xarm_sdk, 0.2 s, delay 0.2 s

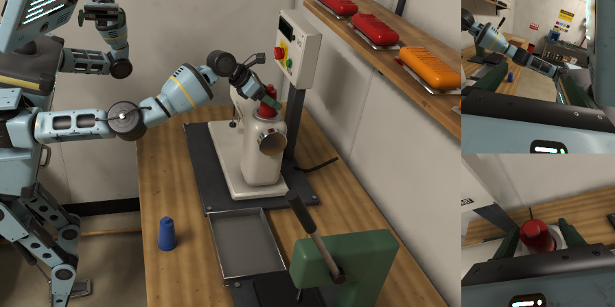R 803 -263 340, 81 -2 -58, -2 -100 1, 76. L 299 67 469, -4 -100 -7, -100 4 4, 110. Camera 383 -1362 953, 21 79 -58, 97 -22 6
right.set_servo_cartesian([803.3, -263.0, 339.6, 179.2, -54.3, -0.6])
right.set_gripper_position(587)
left.set_servo_cartesian([298.7, 67.5, 468.8, 148.3, -85.3, -60.4])
left.set_gripper_position(850)

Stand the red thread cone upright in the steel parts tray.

right.set_servo_cartesian([804.6, -262.2, 338.6, 179.2, -54.3, -1.1])
left.set_servo_cartesian([298.7, 67.4, 468.7, 148.1, -85.3, -60.2])
